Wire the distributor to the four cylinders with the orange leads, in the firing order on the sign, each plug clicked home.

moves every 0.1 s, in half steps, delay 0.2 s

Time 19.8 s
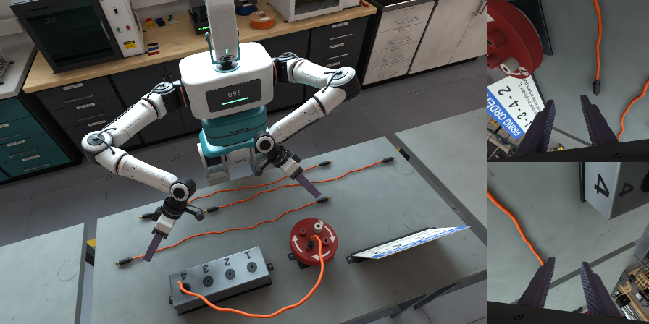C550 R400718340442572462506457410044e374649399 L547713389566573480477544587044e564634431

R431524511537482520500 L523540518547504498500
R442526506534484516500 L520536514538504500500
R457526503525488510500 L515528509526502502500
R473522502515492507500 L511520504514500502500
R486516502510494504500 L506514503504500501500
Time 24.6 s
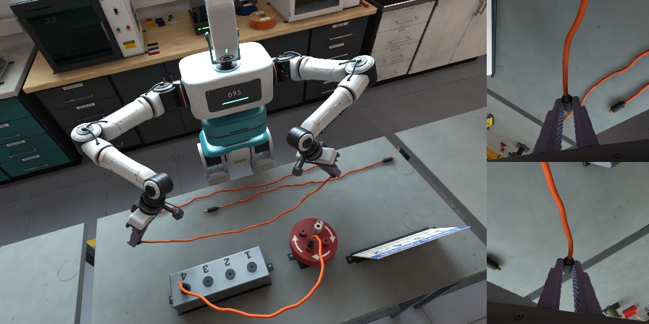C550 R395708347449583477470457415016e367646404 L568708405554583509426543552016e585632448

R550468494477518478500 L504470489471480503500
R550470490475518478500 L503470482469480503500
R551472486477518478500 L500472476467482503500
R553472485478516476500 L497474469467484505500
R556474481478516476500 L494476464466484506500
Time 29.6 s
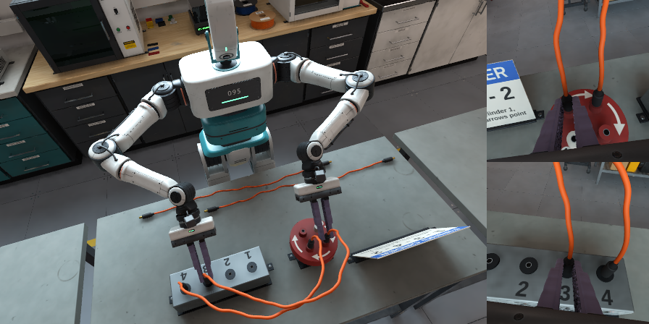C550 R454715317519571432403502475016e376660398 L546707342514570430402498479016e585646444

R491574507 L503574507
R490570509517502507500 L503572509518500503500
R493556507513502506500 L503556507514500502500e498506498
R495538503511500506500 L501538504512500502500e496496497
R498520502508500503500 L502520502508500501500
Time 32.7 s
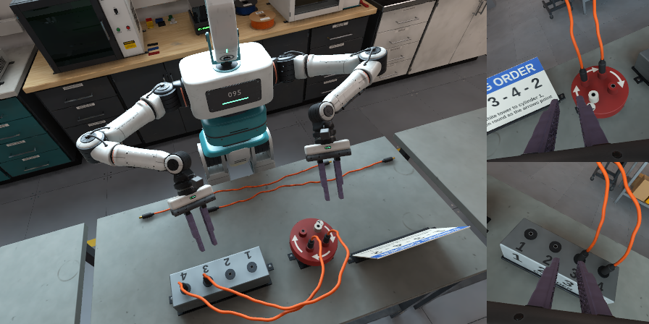C550 R458699337525571434419478445030e368653403 L557690369510570429401515500030e601638471

R525494555493470539500 L580500580516528464500
R523498555497472542500 L584504581520524463500
R519504556499474544500 L586510581523522461500
R516508560500478547500e569462473 L586516579527522460500
R512510561502480547500e579458477 L588522580531518459500
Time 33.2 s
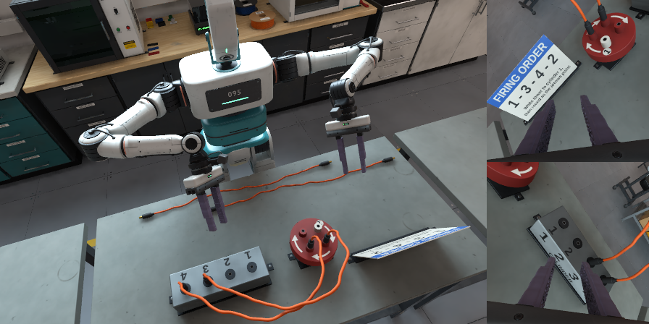C550 R465697352518575437453450427044e378645397 L578688391515575436414542529044e608645498

R504514558506482548500 L584528577535514459500
R499520557510486548500 L579532572537512462500
R497524556514490547500e589478487 L574536567541510462500
R493526554517492545500e587462499 L570540565543508465500
R487530551519492544500e584454508 L563544559546506469500
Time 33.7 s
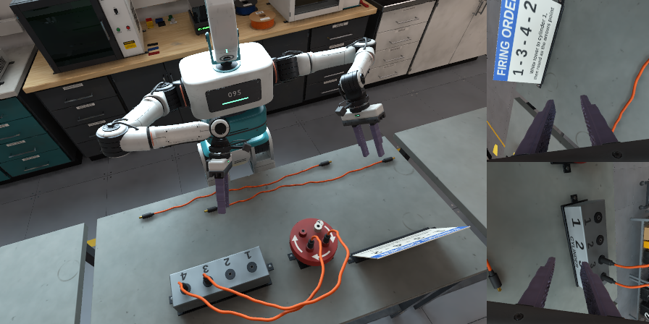C550 R467700369494580441494441420044e399636391 L601695413535582454441557557044e607652511

R483534550521494542500e581460514 L558546554547504472500
R480538545524496541500e571478510 L551548547547502473500e505482460
R477540541528496537500e560504504 L547552545549502476500
R473546540530498536500e552510503 L542552540550502478500
R470550535531498534500e546518502 L536558537552502482500
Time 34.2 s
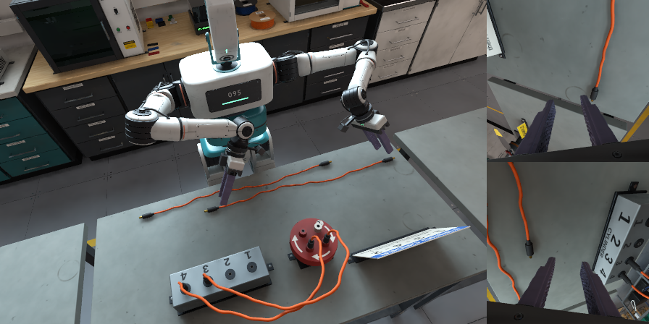C550 R463709383463581454521460411044e421627393 L618707429557581488460541582044e608651506

R471548528530498527500e529532495 L531556530545502487500
R472546520527500521500 L525550522538500492500
R478540512518500515500 L516538515527500494500
R485530506510500510500 L511530508517500497500
R490518500506500503500 L509520506508500499500
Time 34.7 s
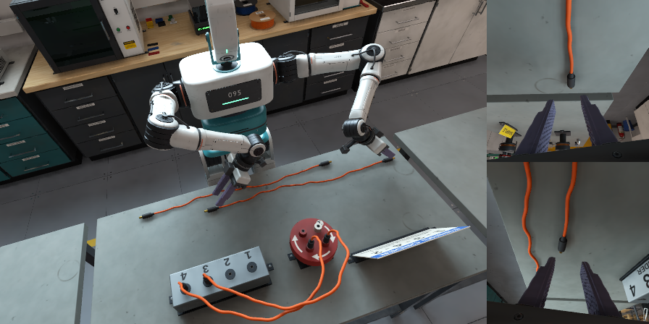C550 R455723391439576477530495405044e432636392 L628723438569569522465504594044e607648487

R494510499 L506510503
R498504500
R500502500500500500500 L500502500
hold
hold
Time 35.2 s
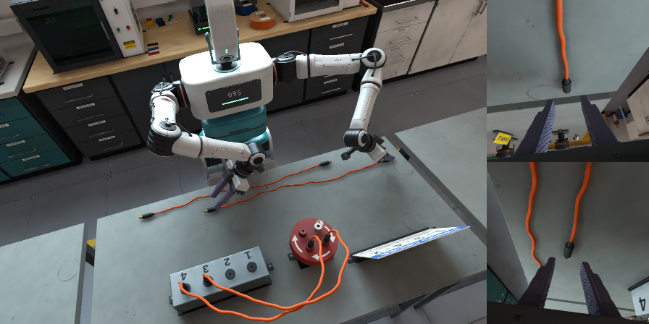C550 R453727392437575480530500405044e432638391 L630726439570567526465499594044e607649485

R496512499 L504512503
R490526496 L509526506498502502500
R489536494500498500500 L513536506e504522513
R489536494 L513536504
R489530496 L511530506
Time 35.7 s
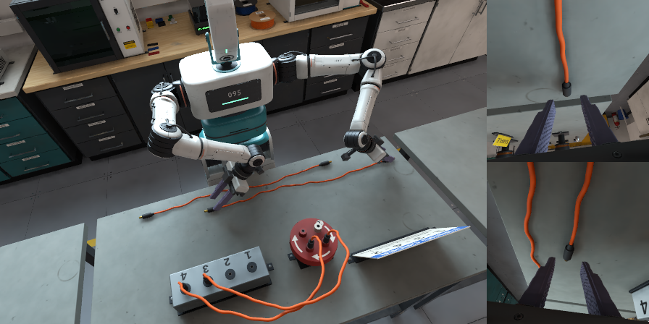C550 R452731391437575480530500405044e432641390 L631730440569568525466500594044e607652486

R490524498 L510522504
R494514499 L506514503
R496508497 L504510501
hold
R500502500
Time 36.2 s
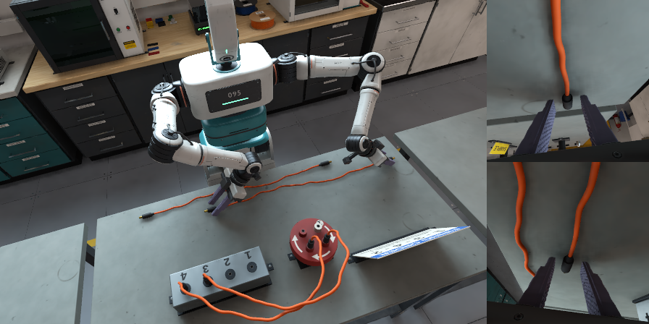C550 R449737390437575479531500405044e431644390 L633737441569568525466500594044e607654486

R500500502500500500460 L500498500500500500460
R500500502500500500460 L500500500500500500460
R500500500500500500460 L500500500500500500460
hold
R500500500500500500469 L500500500500500500478
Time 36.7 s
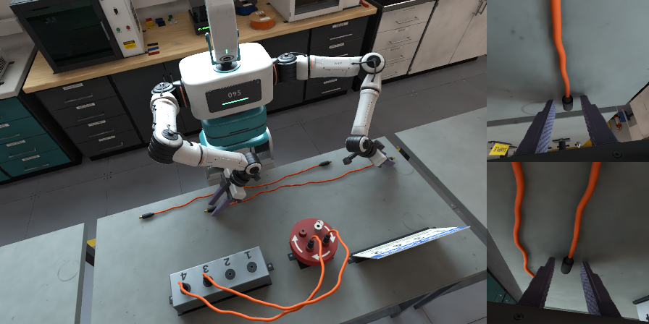C550 R449737390437575479531500405044e431644390 L634737441569568525466500594044e607654486

L500500500
hold
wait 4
R500480502498504500500 L496480499496496501500
R497462504494512497500 L492462497491492503500
R495454507489520496500 L483458495483484503500
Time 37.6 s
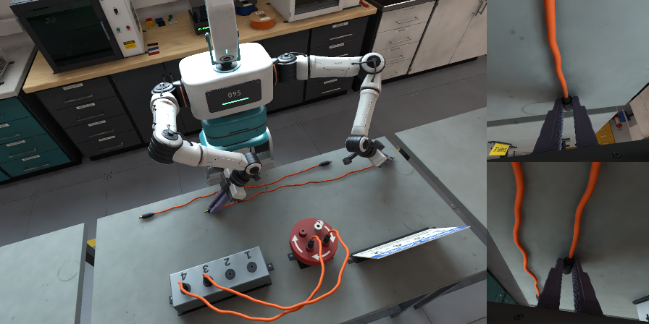C550 R449738390437575479531500405016e431644390 L634737441569568525466500594016e607654486

R492454511487526496500 L471460491479476503500
R490456512485528493500 L464464486477472502500
R487460514483526493500 L459466481475472502500
R488462512483526493500 L455466480475474504500
R488462512483526493500 L453468478475474504500
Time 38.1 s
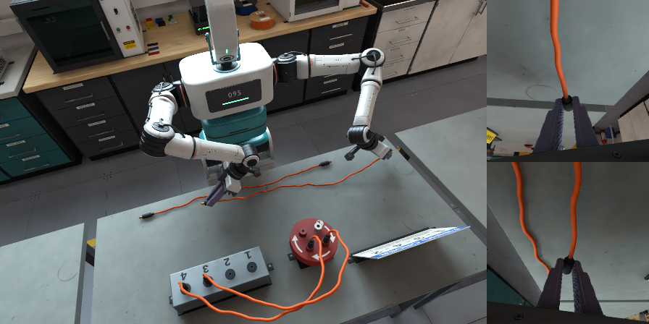C550 R447725393438576484510487401016e425635391 L627726438562574525448516584016e608651488

R488462510483526493500e480464509 L451470476473474504500
R490464509481526493500 L450470473473476504500
R491464507479526490500 L448470473473476504500
R491464505479524490500 L446472471473476504500
R491466503479524490500 L443470466471478503500
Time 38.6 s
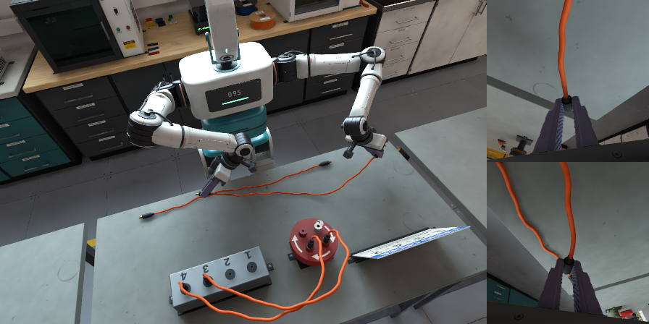C550 R444714396440578485484470406016e419626393 L613717432555582519429533563016e607648485

R492466501479524492500 L443470464471478503500
R492466497477522490500 L443472464471480503500e492482476
R495468495475522490500 L440472461469480503500
R495468491475522490500 L438470459469480503500
R498468488476520488500 L437470455469482505500
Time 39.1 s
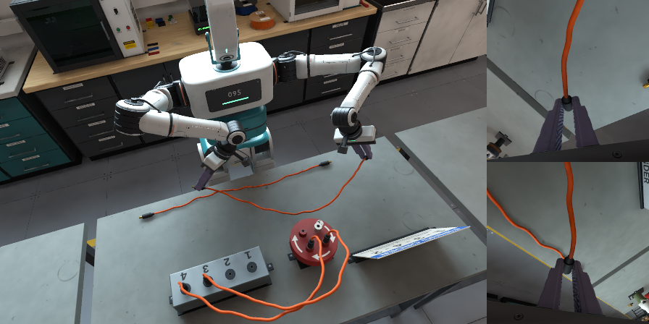C550 R442705396444581481460454421016e412618397 L597709422550587506418544536016e605644479

R501470482474518487500 L435470451467484505500
R502470478472518487500 L434470448467486505500
R503470472470516485500 L434470446466486506500
R506474465470514483500 L432470444466488506500e478478460
R509476461471514481500 L431472442468492507500
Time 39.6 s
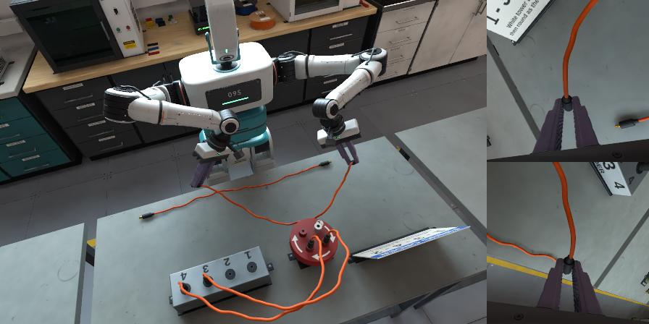C550 R441697392449581472443443441016e408612401 L581701410547588489413548510016e602641471

R512478455471512481500 L431472440468494507500
R517480448471508479500e484488513 L434474436468496509500
R522484443473506477500e482492511 L434474434470498511500
R525488435474504475500 L434476434471500513500
R528492430474502473500 L436478432473502514500
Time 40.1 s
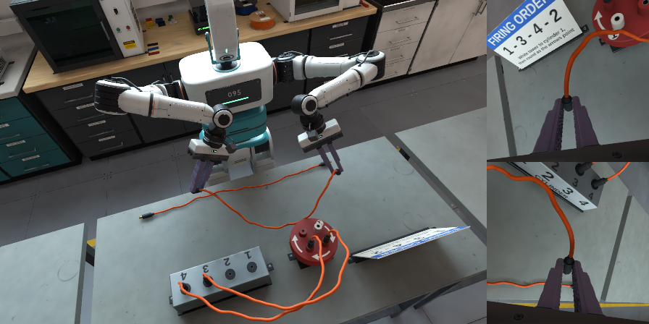C550 R444691380459580455426442465016e403608404 L562693394543584467410542489016e595637459

R531496424476500472500 L438484433475506514500
R536500419477500470500 L442486433477508516500e485504479
R539504413479498468500 L446490436479510519500e489508484
R543510412481494468500 L450492437483512519500e492512486
R546516408485492467500 L454498437484512520500e496518489
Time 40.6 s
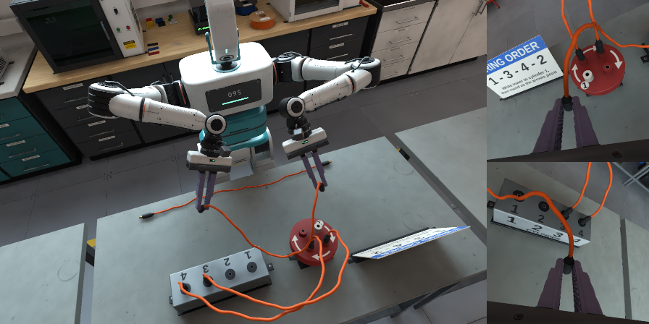C550 R454689358480575437411459480016e396613403 L543688374529578444404524483016e588637449

R548520407488492465500 L457502440486512520500e499522492
R548526407490490466500 L463508443490514521500
R550532411492490466500e487548480 L468514448493512519500
R543536424495490471500e495546481 L479520458494508511500
R534536441498492477500e499542484 L487524469497504506500
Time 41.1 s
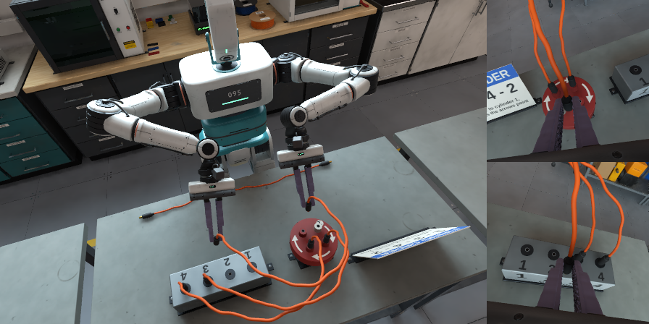C550 R465694335504570429404483478016e392623398 L532688359510575434401505492016e587642447

R523532461498496486500 L493524481
R512526478 L496522489
R506518489 L499514496
R505510497 L500510500
R502504500 L500506502
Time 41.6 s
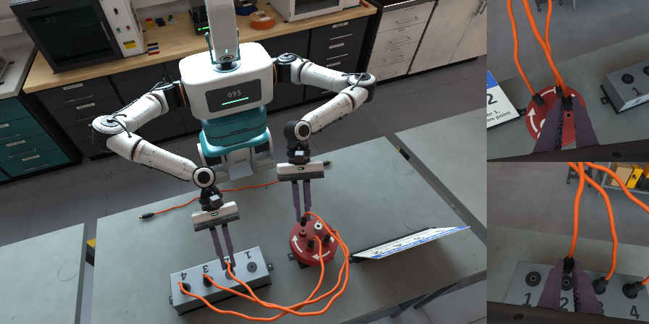C550 R473703321520566427404499473016e393632394 L529694351503574432400499495016e585646444

hold
hold
hold
hold
hold
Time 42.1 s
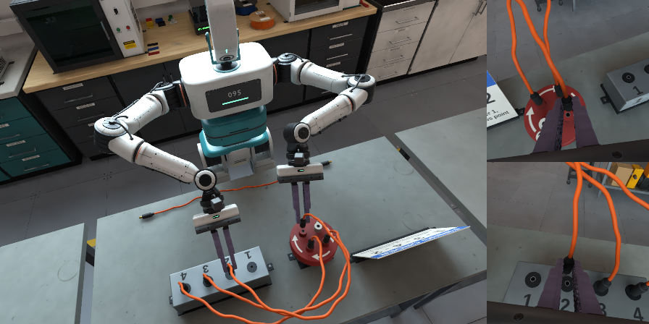C550 R473704320520566427404499473016e394633393 L529696351503574432400499495016e585647444

hold
R500500500
hold
hold
R493508505 L504508501
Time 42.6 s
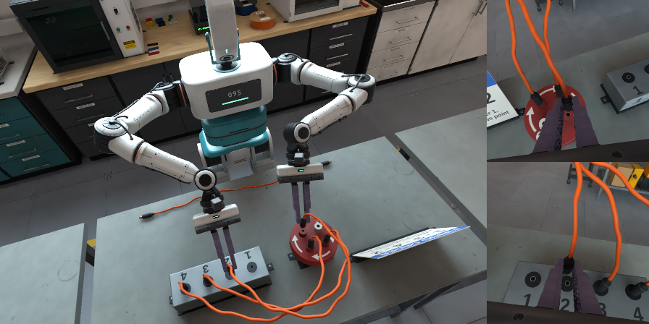C550 R473704320520566427404499473016e394633393 L529696351503574432400499495016e585647444

R488518510 L508518503
R488522508 L506522503
R493520505 L504520501
R496516501 L502518500
R498514500 L502514500
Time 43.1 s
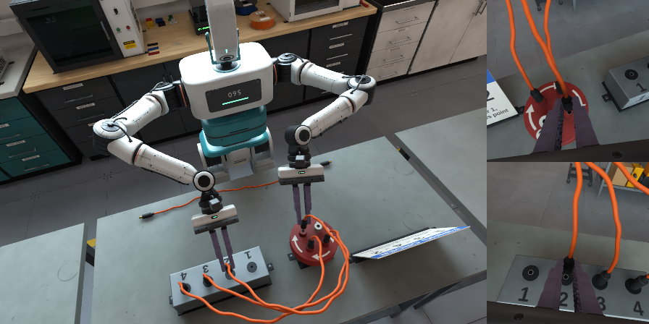C550 R471708322520566427404499473016e392635393 L530699351503574432400499495016e586649444

R500512500 L500512500
R500512500 L500512500
R500516502e502502498 L500514500
R500518502502500500500 L500518500502500500500
R498524502506500503500 L502524500504500499500
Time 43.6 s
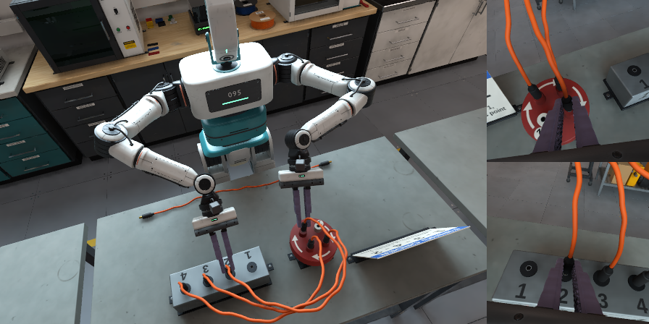C550 R471711322520566427404499473016e392637393 L530703351503574432400499495016e586651444

R498534502508500503500 L502530500508500499500
R495546503510500504500 L502542502510500500500
R493552505511500504500 L504548503512500500500
R493564507513500504500 L503560505514500500500
R490574509517502507500 L503566505516500501500e493512493
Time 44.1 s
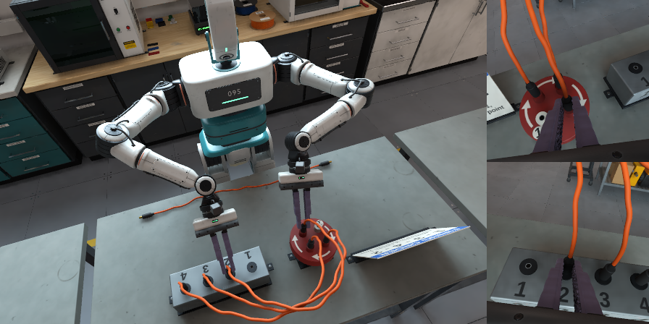C550 R471713322520566427404499473016e393638392 L530705351503574433400499495016e586652444

R491570507 L503564505518500499500
R491572505519500507500 L504566503
R491574507519500505500 L503568505
R490570509517500505500 L503564507516500501500
R493556507515500505500 L503552505514500500500
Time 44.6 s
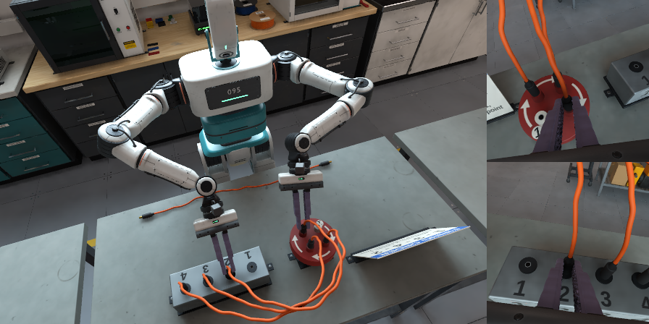C550 R471714322520565427404499473016e394640392 L530706351503574433400499496016e586653443

R495538503513500504500 L502534502512498500500
R498522502508500501500e502494502 L502518500506498499500
R500506500502500500500 L500504500502500500500
R500500498 L500498498500500500500
R500494498500500498500 L500494498
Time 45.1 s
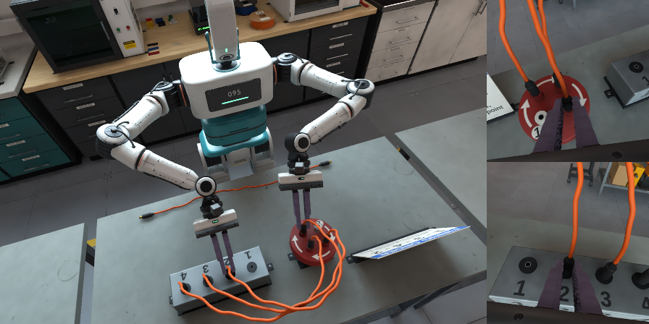C550 R471714322520565427404499473016e393639392 L530706351503573432400499495016e586653444

L500492498
L500492498498500500500
Le502490502
hold
hold
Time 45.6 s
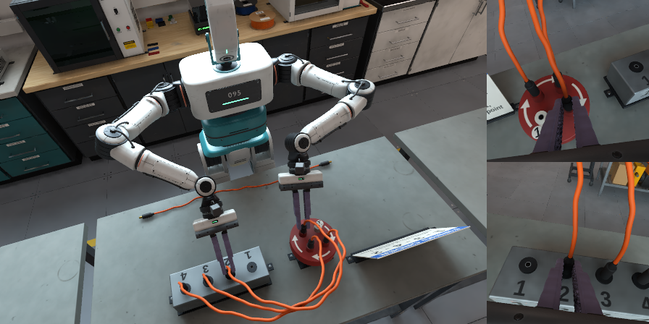C550 R471714322520566427404499472016e392639393 L530706351503574433400499495016e586652444

R500498500498500500514 L500496498498500500514
R500500500 L500498500
R500500500500500500500 L500500500500500500500
L500502500500500500500
hold
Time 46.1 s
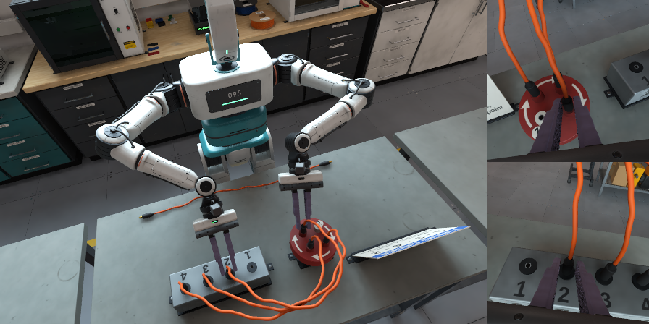C550 R471714322520565427404499472030e392639392 L530706351503573432400499495029e586652444

R500504502 L500504502
R499500504 L501500504
R497496508 L501494508
R495486515 L499484516
R493478527 L498474524
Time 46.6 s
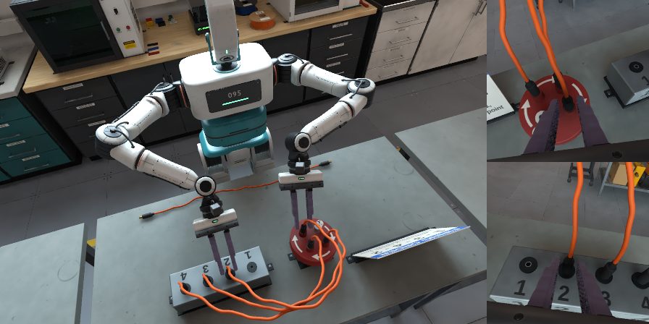C550 R471714323520566427404499473030e392639393 L530705352503574432400499495030e587652445

R487466540500500502500e482472513 L496464534
R479454553499504506500e481462517 L493458539500502498500
R464450569499512516500e493454517 L480470537500512490500
R450450579500518526500e507444517 L465486529499524480500
R439454583503520531500e517440519 L456500523499532471500
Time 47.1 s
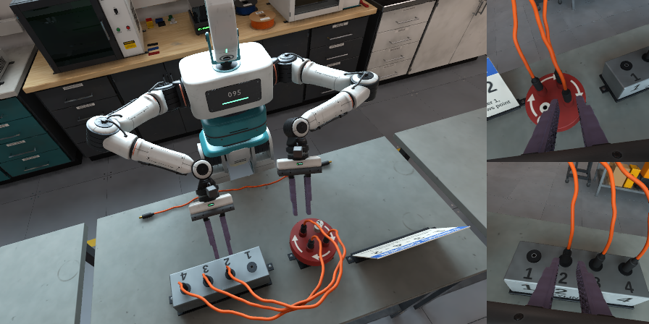C550 R465703335514566426403494476030e387631397 L528696361502573432400503499030e589647448

R431460586506520534514 L454508521500534465514
R429468585512520535500 L457516525503534460500
R427474583517518533500 L463518528503534458500
R425480581521514532500 L472520534505530458500
R426486577526512529500e490472521 L481524539509528457500
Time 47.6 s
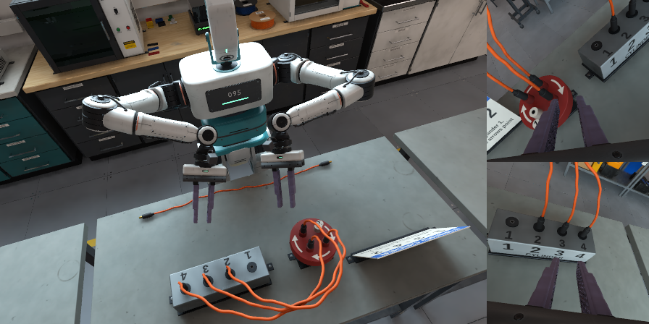C550 R447693358481570431406466491040e390617402 L516699368505573431411535530034e582642442

R425496572530508527500e482480521 L490526545512524453500
R426504569536502528500 L502526551514520452500
R426510565540498525500 L512528559518518452500
R429516559545494524500 L523528565522514455500e456474482
R432524551547486522500 L535528571525508458500
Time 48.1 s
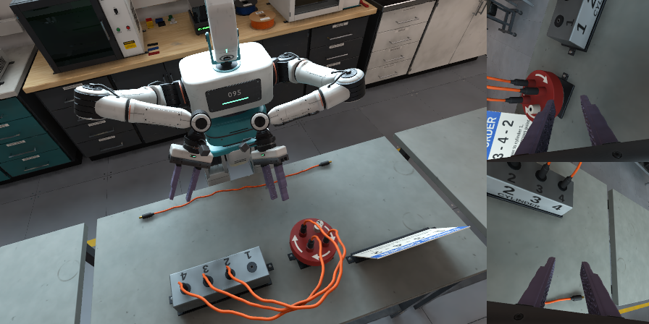C550 R427692378460579454417447481044e383614407 L515706381523574437443563553044e571635435

R436528542547482522500 L543526572529506460500
R442532533545478520500 L548526575530504465500
R447534526544476518500 L552524574532500467500e483492493
R452536518544474518500 L557522572533498471500e482476501
R455538513542470515500 L559522573535498475500e491478505
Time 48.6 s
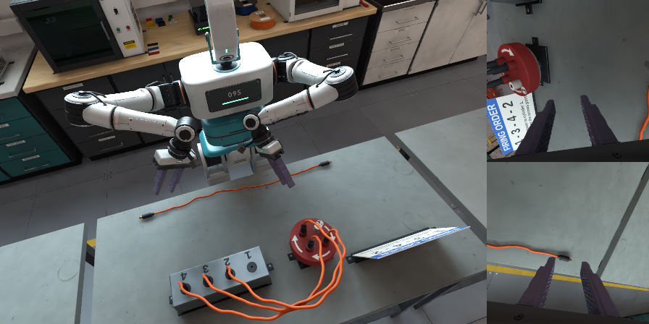C550 R412699388451584479433448448044e374620409 L525712399545576453469563571044e564632432

R458540509540468515500 L563522573534498477500e505494505
R461542505538466515500 L565520572536496480500
R464544500538464515500e504518489 L565520570537496484500
R464544496536462514500 L565520570539496486500
R467546492534462514500 L566522568539496486500
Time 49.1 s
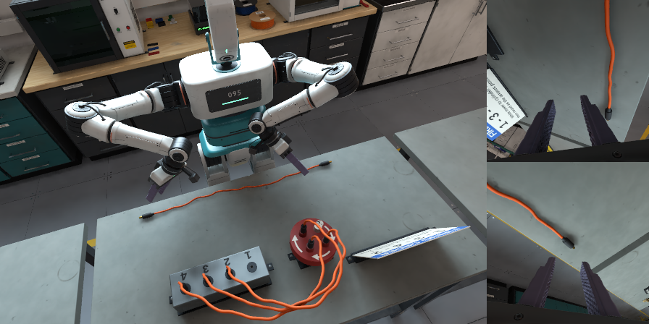C550 R399710391442581496460467414044e370628408 L542718419563575479480542588044e564629433

R469548491532462514500 L564522564539496488500
R473544491529464511500 L556522552534496492500
R479538492523470508500 L546520540529498495500
R485530493515478507500 L532516528523498498500
R489524496510486504500 L519514517516498499500
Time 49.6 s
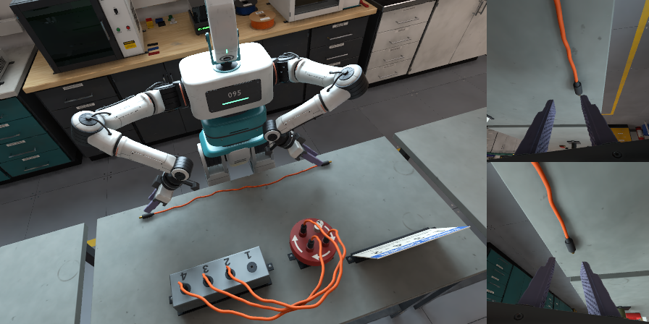C550 R391722389433574498496494400044e373634403 L559724436570571506480511597044e573634437

R492516499504492501500e494520499 L511512508510498500500
R496508499e489518502 L506508503504500499500
R498504500500500500500e494512501
L500502500500500500500
hold
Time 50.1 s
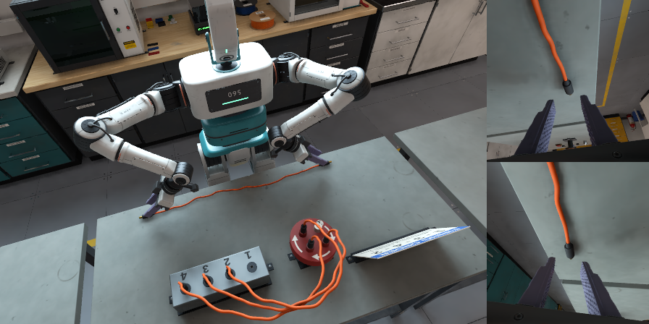C550 R388727388431572496506500400044e372638402 L564727439571569515479500598044e576638438

hold
R494512499 L506512503
R488524498 L511524506
R484532499e492526501 L515532507
R482534499e485534504 L515532505
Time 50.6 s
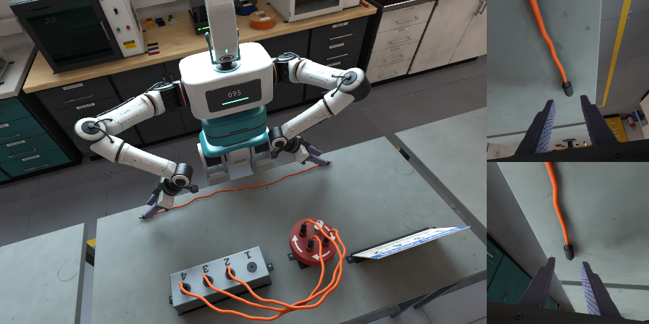C550 R388729388431572496505500400044e372640402 L564729440571569515479500598044e577638438

R484530499e487524504 L513528504502500500500
R490522498e496516501 L510522502
R494514499e493514503 L506516501
R496510499e493512503 L504510501
Re493508503
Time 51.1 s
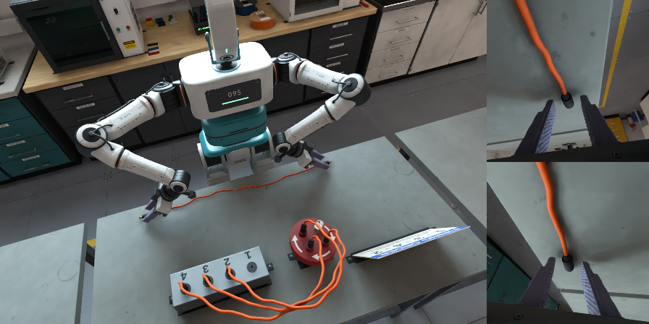C550 R384737387431572496505500400044e370646402 L568737441571569516479499598044e578643438

hold
hold
R500500500500500500460 L500500500500500500460
R500500500500500500460 L500500500500500500460
R500500500500500500460 L500500500500500500460
L500500500500500500460
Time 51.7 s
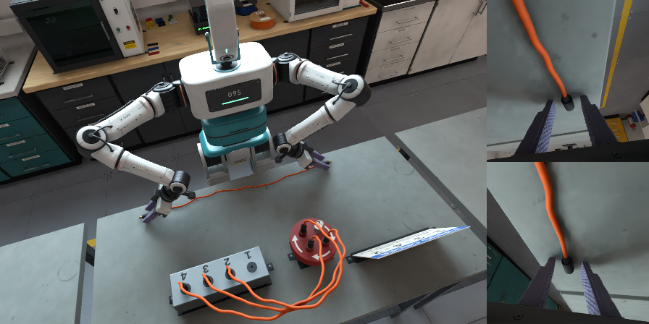C550 R383738387431572496505500400044e368648403 L568737441571569516479500598040e578644438

hold
hold
hold
hold
R500500500500500500463
hold
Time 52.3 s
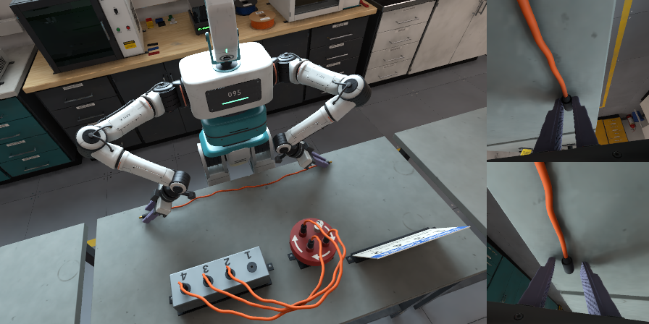C550 R383738387431572496505500400038e368648403 L568737441571569516479500598016e578644438

hold
hold
R502486500498504500500 L500486500496494499500
R506474503494508497500 L498472500494488499500
R515470507487516494500 L498468498490480500500
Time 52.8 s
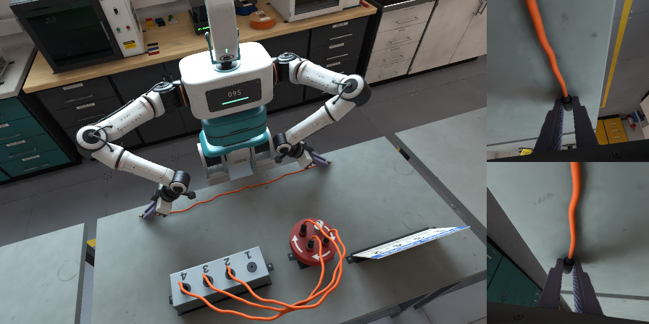C550 R384736387431572497504499400016e368647403 L568736441571569516477501597016e579643438

R525472508483524493500 L497470493484472499500
R535470506481526493500 L498472488480468499500
R539470507479524490500 L496470485480468499500
R543470507477524490500 L497468481480470499500
R546470506477524490500 L495466481480470497500
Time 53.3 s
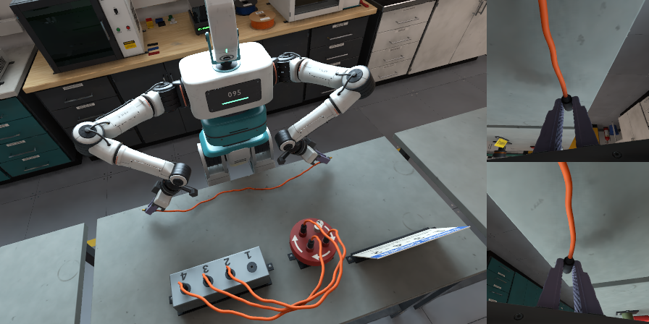C550 R390729389435576498486486402016e367645404 L568729439567571522456513589015e581639442

R548470502477522490500 L495466479478470496500e500476510
R551468500478522488500e520478489 L494466475476472498500e500472514
R553468499478522488500 L494466473476472498500
R556468495476520488500 L495466471476474498500
R558468492474518487500 L493466468474474498500
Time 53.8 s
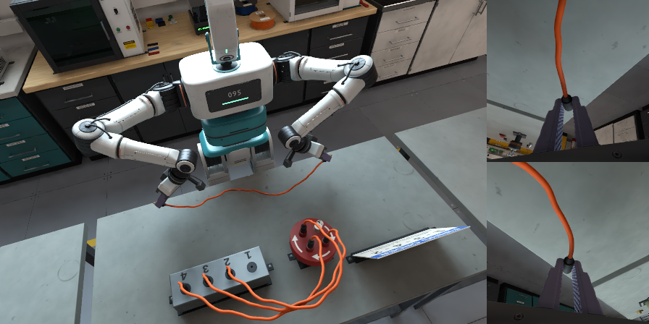C550 R405719390443582493461466415016e372640402 L566718432561575525432533565015e583631446

R558468492474518487500 L492466466472474495500
R559468490476518486500e538468490 L492466464472476495500
R562468484474516485500e541452495 L492466462472478497500
R564468480472514485500e541456495 L491466458472478497500
R565466478474512483500e537468496 L491466456470478497500
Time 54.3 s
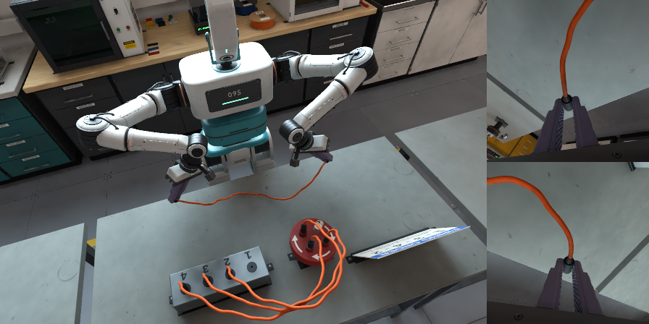C550 R419711387451585483444454431016e379634399 L564710423558579520421547540015e582627448

R566468473475510482500 L490466454468480497500
R568470469473510481500 L488466449468482499500
R571468465473508481500 L487466445468484499500
R571468461473506479500 L485468443465486500500
R570472455473504477500 L484468438464488500500
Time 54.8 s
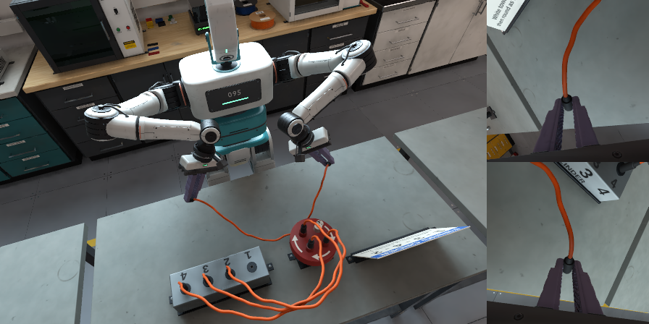C550 R438702380462586466430449451016e390625398 L561700410556582508417556508015e580621449

R573472452474502475500 L484470436463490502500
R574476446476500474500 L483474434465492504500
R573478439478498472500e512498498 L481476430464494506500e486486498
R572482433479496470500e505506495 L478478427462498508500
R571484431481494468500e496524489 L476480427464500510500
